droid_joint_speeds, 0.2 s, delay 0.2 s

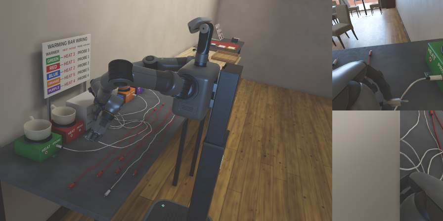R joints 86 9 -95 47 -87 81 -5, 566 90 34, 30 33 -90, -39 -81 -43, 0, tips 15 35 107, 25 54 109, 6 45 64, -14 43 56. L joints 97 75 -121 117 -119 80 5, 462 336 75, 45 5 -89, 30 -95 9, 0, tips 16 -33 108, 24 -53 110, 6 -45 64, -14 -43 57. Torso joints 700. Base. Camera -207 1378 827, 25 -88 -41, -93 -33 13

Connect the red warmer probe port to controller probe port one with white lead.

[0.00, -0.05, 0.01, -0.13, 0.01, 0.01, -0.08, 1.00, 0.000, 0.000, 0.000, 0.000, 0.000, 0.000, 0.000, 0.000, 0.000, 0.000, 0.000, 0.000, 0.00, -0.01, 0.00, -0.01, 0.00, 0.00, 0.00, 1.00, 0.000, 0.000, 0.000, 0.000, 0.000, 0.000, 0.000, 0.000, 0.000, 0.000, 0.000, 0.000, 0.000, 0.000, 0.000, 0.00]
